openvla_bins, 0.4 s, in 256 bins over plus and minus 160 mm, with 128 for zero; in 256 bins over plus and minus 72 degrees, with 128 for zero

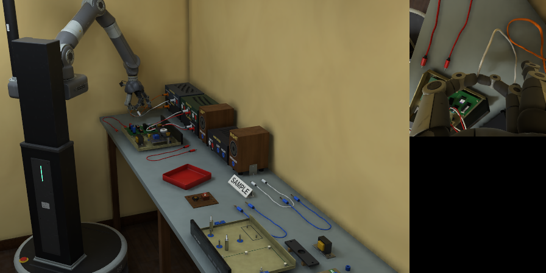R -412 -167 3120, 3 93 38, 57 -32 76, 0, tips 0 -13 159, 30 101 174, 0 8 161, -30 95 176. Base. Camera 1860, 0 -93 -36

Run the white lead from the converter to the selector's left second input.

112 167 157 129 147 136 0 128 128 128 128 128 128 128 128 128 128 128 128 128 128 128
